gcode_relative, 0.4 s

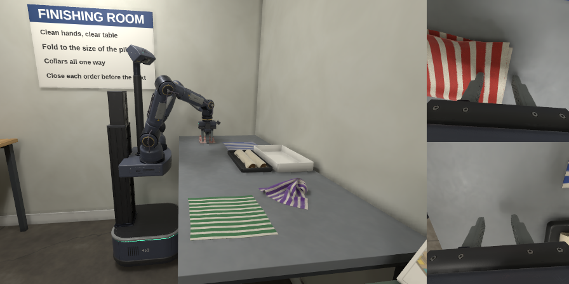R 412 -164 86, 0 0 -100, 100 0 0, 45. L 449 109 13, 0 3 -100, 0 -100 -3, 48. Base. Camera 235 -1595 401, 15 96 -22, 99 -15 1

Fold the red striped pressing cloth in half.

T2 G91 G1 X0.2 Y3.7 Z-0.4 A0.5 B-0.2 C0.0 S33.8
